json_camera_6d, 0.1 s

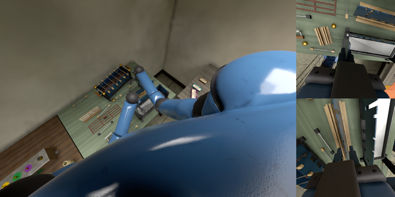R -68 -107 925, -1 43 90, 63 70 -33, 24. L -111 72 780, -10 34 94, 75 -59 29, 7. Base. Camera 930, 0 -43 -90
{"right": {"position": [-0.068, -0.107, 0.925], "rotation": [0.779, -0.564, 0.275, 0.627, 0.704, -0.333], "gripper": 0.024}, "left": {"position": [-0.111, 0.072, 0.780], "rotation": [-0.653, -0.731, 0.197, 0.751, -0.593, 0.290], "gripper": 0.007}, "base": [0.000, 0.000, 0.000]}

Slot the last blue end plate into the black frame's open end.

{"right": {"position": [-0.068, -0.107, 0.925], "rotation": [0.779, -0.564, 0.275, 0.627, 0.704, -0.333], "gripper": 0.024}, "left": {"position": [-0.112, 0.073, 0.785], "rotation": [-0.653, -0.731, 0.197, 0.751, -0.593, 0.290], "gripper": 0.000}, "base": [0.000, 0.000, 0.000]}
